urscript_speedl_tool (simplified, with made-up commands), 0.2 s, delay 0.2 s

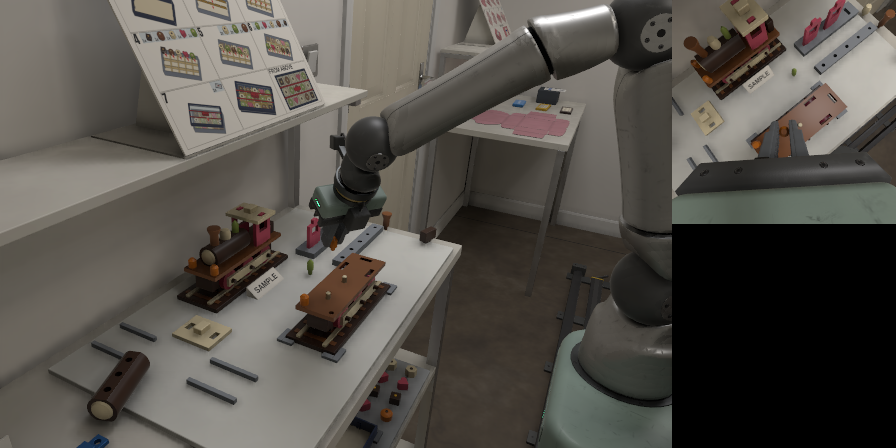R 12 414 824, -22 88 42, 88 0 47, 13. Base. Camera 591, 2 43 90, 100 -4 0

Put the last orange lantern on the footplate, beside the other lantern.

speedl(in_tool([-0.168, -0.046, 0.056, -0.14, 0.01, 0.25]), a=5)
rq_move(235)
set_base([0.000, 0.000, 0.00])
